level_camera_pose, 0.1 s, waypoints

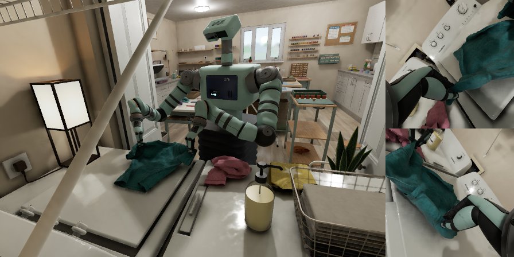R -276 379 828, -3 100 -7, 18 -7 -98, 0, tips 13 31 106, 18 41 105, 7 41 106. L -28 384 742, -5 100 -8, 48 9 88, 0, tips 13 -32 106, 19 -42 106, 5 -40 107. Base. Camera 470, -2 35 94, 100 6 0
R431595457497600493518493402000t500500500i500500500m500500500 L493596436495600492548509588000t500500500i500500500m500500500 B500500500

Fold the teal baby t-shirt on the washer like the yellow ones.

R428595460495599490504491401000t502527488i497484492m497491495 L494596435495599491546511588000t503471487i497517492m499510494
